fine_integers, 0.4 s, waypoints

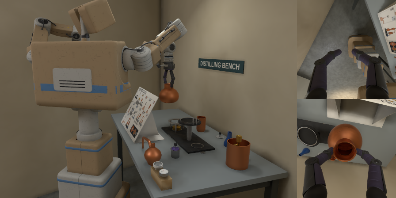R 453 -335 312, 1 0 -100, 78 63 0, 51, tips 0 -39 146, 0 29 146. L 406 278 352, 0 0 -100, 0 -100 0, 26, tips 0 22 146, 0 -21 147. Base. Camera -1004 -579 525, 95 25 -21, 25 -97 -1
45342,-33504,31210,13542,28280,25,5129,0,-3870,14590,0,2919,14610,40561,27822,35182,31406,58,52,2638,0,2195,14580,0,-2103,14672,0,0,0

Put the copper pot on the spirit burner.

44542,-39169,23302,13662,28252,44,3633,0,-1553,14079,0,-223,13477,40569,27816,35177,31402,60,45,2617,0,2204,14578,0,-2026,14668,0,0,0
